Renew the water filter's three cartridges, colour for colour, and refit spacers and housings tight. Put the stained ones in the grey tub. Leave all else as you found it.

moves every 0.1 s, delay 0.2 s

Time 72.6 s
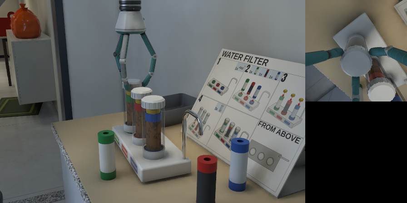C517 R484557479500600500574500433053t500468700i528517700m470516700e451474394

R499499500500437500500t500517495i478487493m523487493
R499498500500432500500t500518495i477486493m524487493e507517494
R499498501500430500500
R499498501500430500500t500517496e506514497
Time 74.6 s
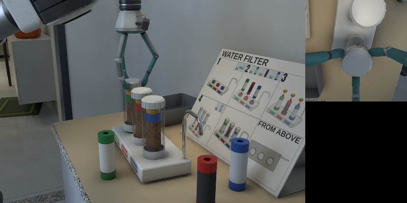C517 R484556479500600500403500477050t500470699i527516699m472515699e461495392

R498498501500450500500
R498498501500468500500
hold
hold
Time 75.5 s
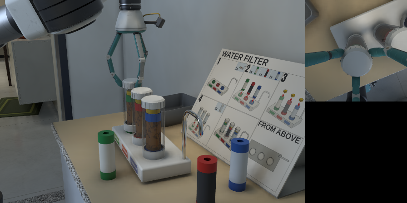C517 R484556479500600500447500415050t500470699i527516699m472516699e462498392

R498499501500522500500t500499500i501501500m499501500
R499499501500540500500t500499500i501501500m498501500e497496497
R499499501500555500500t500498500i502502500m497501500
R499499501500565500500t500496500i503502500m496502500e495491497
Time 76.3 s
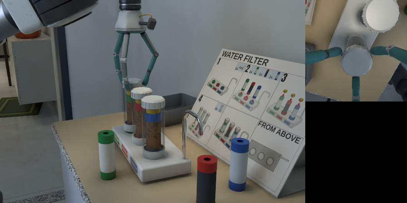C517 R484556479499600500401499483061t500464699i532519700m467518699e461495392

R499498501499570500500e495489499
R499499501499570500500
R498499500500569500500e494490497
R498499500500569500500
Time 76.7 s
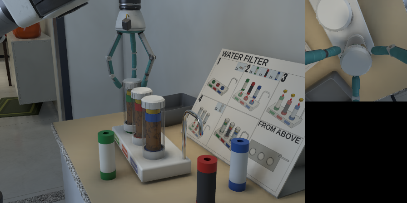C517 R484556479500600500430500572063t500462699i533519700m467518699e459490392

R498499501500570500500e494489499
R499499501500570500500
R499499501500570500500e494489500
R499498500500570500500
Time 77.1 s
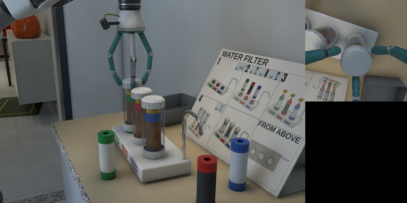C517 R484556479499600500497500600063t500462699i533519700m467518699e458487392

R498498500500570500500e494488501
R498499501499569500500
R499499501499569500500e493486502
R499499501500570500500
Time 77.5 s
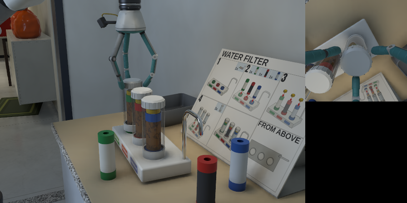C517 R484556479499600500580500560063t500462699i533519700m467518699e455481393

R499498501500570499500
R498498501500570499500e492486502
R498499501500568500500
R499499501500561500500e492486503
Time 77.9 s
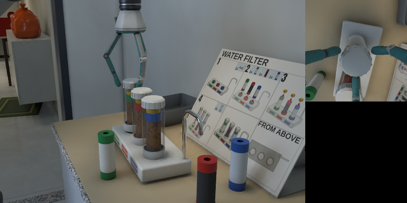C517 R484556479500600500598500479063t500462699i533519700m467518699e453476394

R499499500500550500500
R499499500500531500500
R498499500500515500500
hold
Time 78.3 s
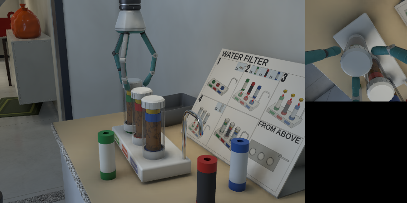C517 R484556479499600500561500421063t500462699i533519700m467518699e450471395

hold
hold
R499498501500498499500t500502500i497498500m503499500
R499498501500495500500t500508500i496497500m504498500
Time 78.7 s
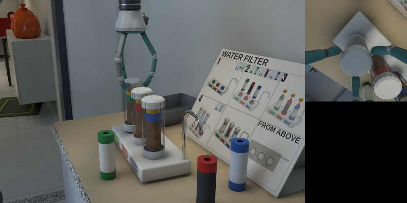C517 R484556479499600500555501416063t500462699i533519700m467518699e450471395

R499498501500489500500t500505500i496497500m504498500
R499499501500481500500t500505500i495497500m504498500
R499499501500469500500t500499500i495497500m504498500e504508497
R498499500500457500500t500503499i496498499m504498499
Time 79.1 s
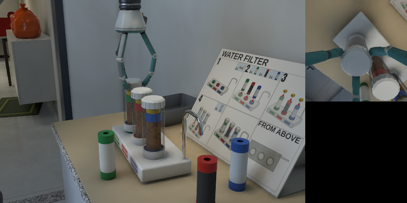C517 R484556479499600500561501421054t500467699i529517700m471517699e450472395

R498499501500445500500t500511497i487491496m514493496
R498499501500436499500t500519495i477485492m523487493e507516494
R498498501500431499500t500520495i474483491m527485492
R498498501500429500500m526486492
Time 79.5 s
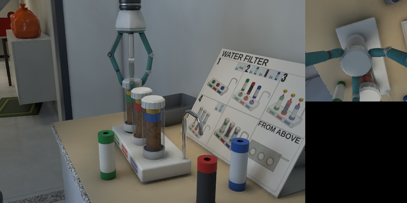C517 R484556479500600500597501474049t500469698i526516699m473515699e453476393

R499498501500428500500e508517496
R499498501500428500500
R499498501500428500500e506514497
R499498501500428500500
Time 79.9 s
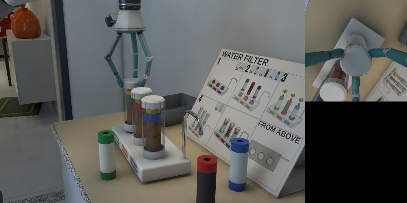C517 R484556479500600500582500557048t500470698i526516699m473515699e455482392

R499498501500428500500e505514497
R499498501500428500500
R498498501500428500500e505513498
R499498501500428500500
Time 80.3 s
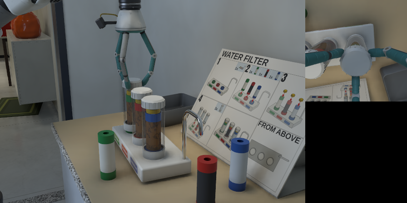C517 R484556479500600500508500600048t500470698i526516699m473515699e457486392

R498498501500428500500e504512497
R498498501500428500500
R498498501500428500500e503511497
R499498501500428500500
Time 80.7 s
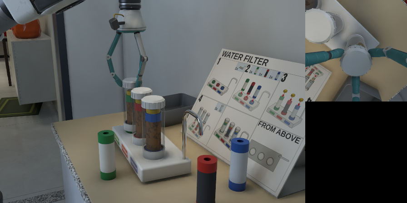C517 R484556479500600500429500570048t500469698i526516699m473515699e459491392

R499498501500428500500m526488491
R498497501500428500500e503512497
R498496501500428500500
R498496501500430500500e502510497
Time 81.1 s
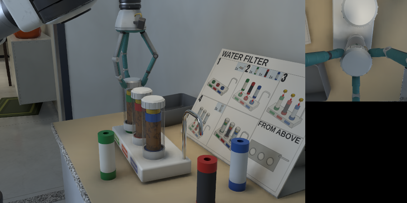C517 R484556479500600500401500490048t500470698i526516699m473515699e461495392

R498496501500437500500e502509498
R499497501500449500500i474485491m525486492e501506498
R499497501500468500500
R498498500500484500500
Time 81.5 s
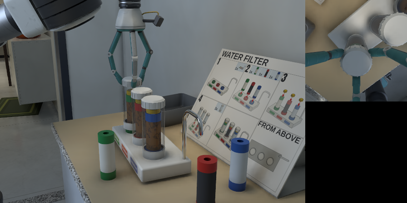C517 R484555479500600500436500423048t500470698i526516699m474516699e462497392

hold
hold
R499498501
R499497501t500518496i475487492m524487493
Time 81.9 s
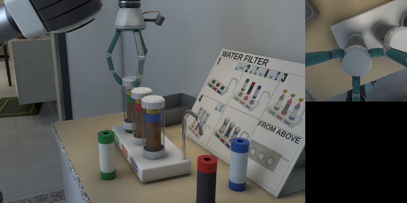C517 R484555479500600500448500415048t500470698i526516699m474515699e462497392

R499491501t500516497i478488493m521489494
R498481501t500514497i480489494m520490494
R498464501t500513497i481489494m519491494
R498450501t500512498i482490495m518491495
R499440501i483490495m517491496e495476508
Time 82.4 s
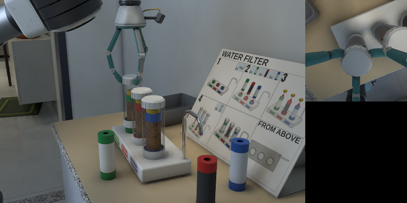C517 R484551479500600500448500415049t500470699i526517699m473516699e462495393

R499438501m517492495e494473510
R498442501t500511497i484491495
R497449502
R495462508m516492496
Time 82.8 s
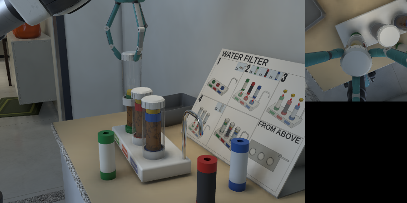C517 R484531479500600500448500415049t500470699i526517699m473516699e460486397

R493475517t500510498
R489495530e505491520
R485512540e508495524
R483528545e511501525
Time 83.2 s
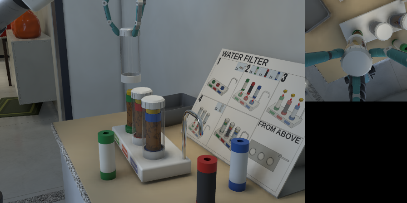C517 R483519483500600500448500415049t500470699i526517699m473516699e461481403

R483540544500501500500e513508523
R486549539e514514519
R487554533e514518515
R490558525e514523511
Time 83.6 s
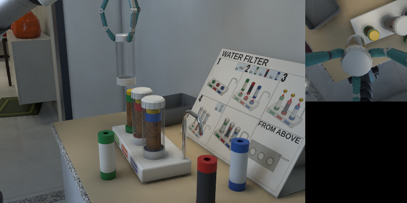C517 R478527496500600499447499415049t500470699i526517699m473516699e464480410

R491558520e513525507
R494556513e511525503
R496551508e509524499
R497543504
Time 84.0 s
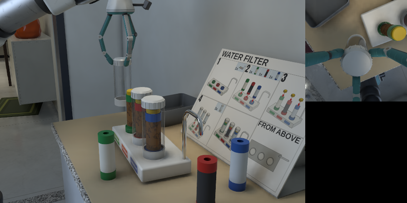C517 R475548506499600499447499415049t500470699i526517699m473516699e468487416

R498535501
R498523501
R498515500
hold
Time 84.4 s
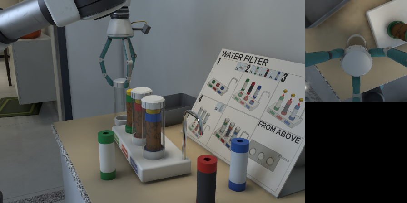C517 R474566508499600500447499415049t500470699i526517699m473516699e472496417

R499502501
Ri484492496
hold
hold
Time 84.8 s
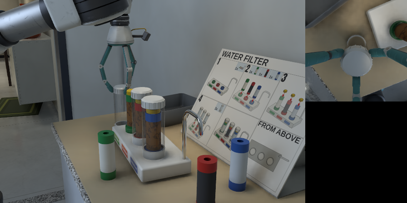C517 R474568508500600500447500415049t500470699i526517699m473516699e472497417

R499499501
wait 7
Ri484492496m515492496
R499500500500499500500t500505499i492496498m507496498
R499500500500498500500t500499500i501500500m500500501
Ri501500500m500501500
R498498501t500498500i501500500m499501500
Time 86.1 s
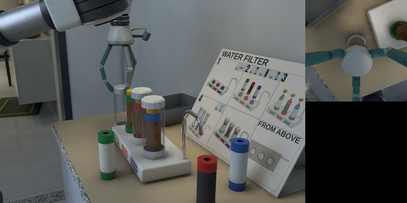C517 R474568508499600500447500415050t500470699i526518699m472516699e472497417

R498491501500499499500t500498500i502501500m499501499
R499482500500500499500t500497500i503501500m498501500
R500472497500504500500t500495500i505502500m496502500
R502466492500510500500i504501500
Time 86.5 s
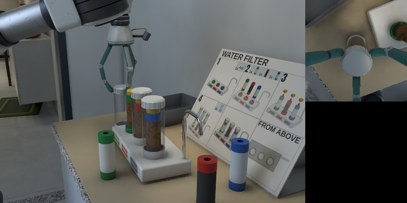C517 R474568508499600500449500414054t500467699i528518699m471518699e472497417

R504468485500515500500t500497501e491487484
R506475478500519500500e489488479
R507483474500521500500
R508489473500522500500
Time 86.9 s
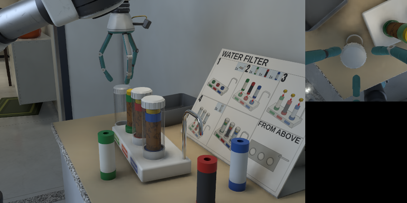C517 R475556504500600500438500421063t500462699i533520699m467519699e469491412

R508493474499522500500
R508496474499522500500
R508498473499522500500
R509500472500522500500
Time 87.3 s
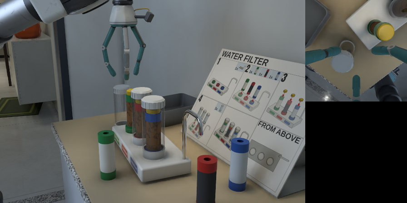C517 R479553495500600500420500441064t500462700i533520699m467519699e466491404

R509504470500522500500e489507473
R509507471500521500500e489508474
R506510477499516500500e491507479
R503510486499510500500
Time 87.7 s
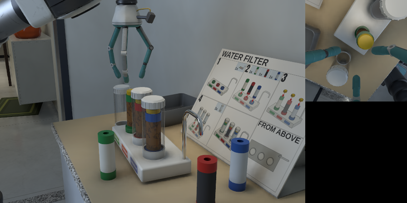C517 R482554484500600500407500464064t500462700i533520699m467519699e462493395

R501507494
hold
hold
hold
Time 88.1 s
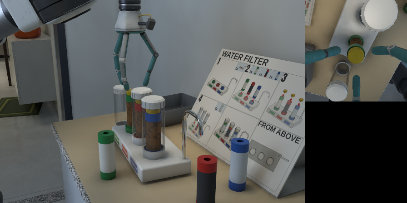C517 R484557479499600500403499476064t500462700i533520699m467519699e461494392

R499507501t500503500i498498500m502498500
R499514501t500505500i496497500m504497500
R499519501t500505500
R499517501t500505500i496498500m504498500
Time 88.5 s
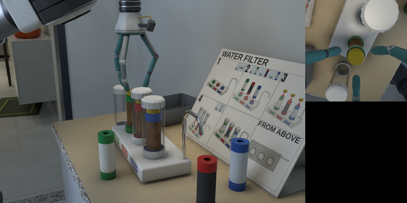C517 R484558479499600500403499476061t500463700i532519699m468518699e461494392

R498513501t500505500i496498500m504498500
R499508501t500505500i496498500m504498500
R499504501t500505500i496498500m504498500
Rt500505500i496497500m504498500
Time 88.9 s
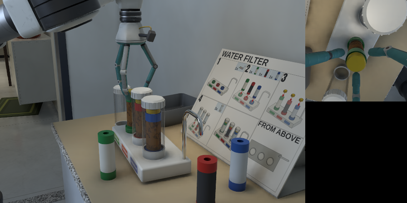C517 R484565479499600500403499476047t500471700i526515699m474515699e462498391

R498501501t500505500i496497500m504498500
Rt500505500i496498500m504498500
R499501500t500501500i496498500m504498500
Rt500502500i499499500m501499500
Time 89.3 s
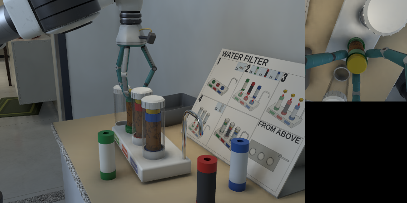C517 R484566479499600500403499476037t500477700i522513699m478513699e462498391

Rt500507498i493495498m507495498
R498497501t500513496i486492495m514492495
R498490501t500515495i483490494m517490494
R498480501
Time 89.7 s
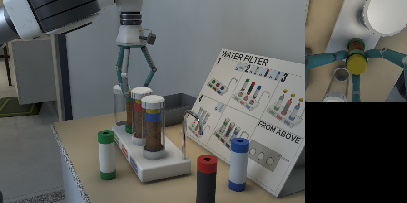C517 R484566479499600500403499476034t500478699i521512699m480512699e462498391

R499469501t500513496i483489494e496487501
R500461503m516489494e496483504
R503460514e501481514
R507462528e508481528
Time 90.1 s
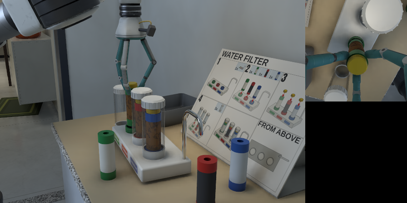C517 R484557479500600500403500476033t500479699i521512699m480513699e461494392

R513469544e514481543
R517475555e516483552
R519483562e516486558
R520489565e515491562
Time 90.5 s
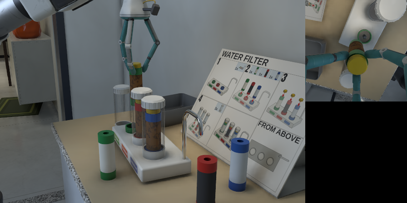C517 R489546492499600500403499476033t500479699i521512699m480512699e465487406

R520496565e513497561
R520502565501499499500e511501562
R519510563e509506561
R517519559e507511557
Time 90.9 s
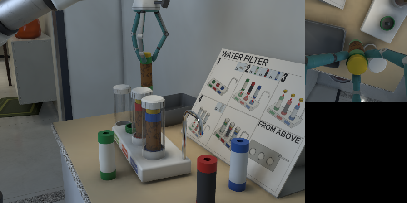C517 R496544515499600499403499476033t500479699i521512699m480512699e470484429

R514532546e507517544
R510541533
R505548518
R501550507
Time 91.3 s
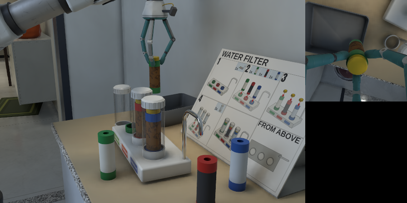C517 R502554533499600499403499475033t500479699i521512699m480512699e472489446

R499546501e508523499
R498537500e505516496
R498525500
R498516501
